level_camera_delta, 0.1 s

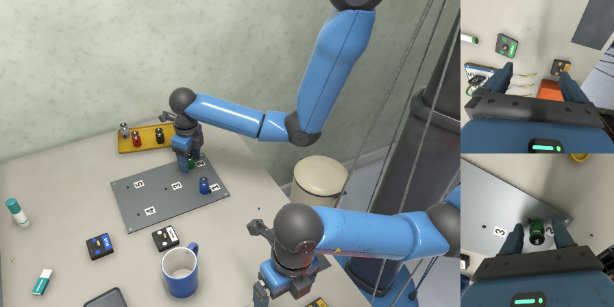R -124 806 818, 0 100 0, 44 0 90, 58. L 102 701 342, -1 100 0, 87 0 49, 94. Base. Camera 834, 0 69 73, 100 0 0

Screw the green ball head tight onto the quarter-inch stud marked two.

R500500500500500500460 L500500500 B500500500
